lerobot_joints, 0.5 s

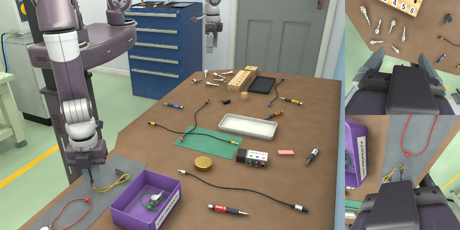R joints 53 60 11 102 1 6 15, 280 -478 51, 0 0 -100, -94 -35 0, 10. L joints 27 36 19 94 0 31 -28, 427 378 199, 0 0 -100, 0 -100 0, 94. Torso joints 802. Base. Camera 706 -974 577, -31 82 -48, 94 32 -5
{"right_j1.pos": 53.0, "right_j2.pos": 60.4, "right_j3.pos": 11.4, "right_j4.pos": 102.3, "right_j5.pos": 1.1, "right_j6.pos": 6.0, "right_j7.pos": 15.3, "right_grip.pos": 10, "left_j1.pos": 27.5, "left_j2.pos": 35.8, "left_j3.pos": 19.2, "left_j4.pos": 93.9, "left_j5.pos": 0.1, "left_j6.pos": 31.1, "left_j7.pos": -27.5, "left_grip.pos": 100, "t1.pos": 802.4, "forward.pos": 0.0, "left.pos": 0.0, "turn_left.pos": 0.0}

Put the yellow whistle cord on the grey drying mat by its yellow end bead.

{"right_j1.pos": 61.7, "right_j2.pos": 61.3, "right_j3.pos": 12.3, "right_j4.pos": 101.7, "right_j5.pos": 1.3, "right_j6.pos": 4.8, "right_j7.pos": 6.4, "right_grip.pos": 0, "left_j1.pos": 27.5, "left_j2.pos": 35.9, "left_j3.pos": 19.2, "left_j4.pos": 93.9, "left_j5.pos": 0.1, "left_j6.pos": 31.1, "left_j7.pos": -27.5, "left_grip.pos": 100, "t1.pos": 802.4, "forward.pos": 0.0, "left.pos": 0.0, "turn_left.pos": 0.0}
